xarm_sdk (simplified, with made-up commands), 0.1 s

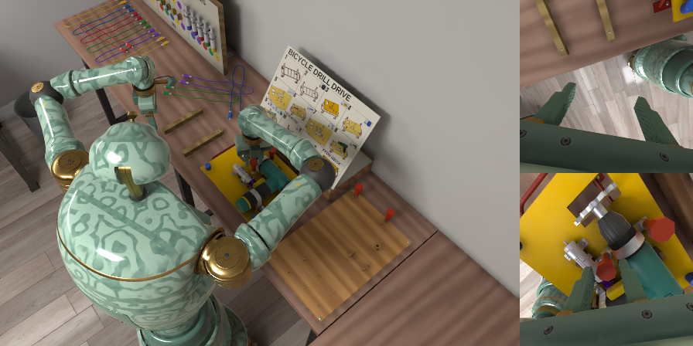R 472 -46 147, 0 0 -100, 68 -74 -1, 34. L 407 302 226, 0 -1 -100, -78 -62 0, 81. Base. Camera -256 -516 1349, 48 29 -83, 52 -85 0
right.set_servo_cartesian([471.9, -45.6, 147.0, -179.7, 0.0, 42.5])
right.set_gripper_position(266)
left.set_servo_cartesian([406.8, 302.0, 225.9, 179.9, -0.4, -51.4])
left.set_gripper_position(625)
base.move(0.0, 0.0, 0.0)

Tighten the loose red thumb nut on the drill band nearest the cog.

right.set_servo_cartesian([471.9, -45.4, 146.5, -179.8, -0.2, 68.8])
left.set_servo_cartesian([406.7, 302.0, 225.8, 179.9, -0.3, -51.4])
base.move(0.0, 0.1, 0.0)
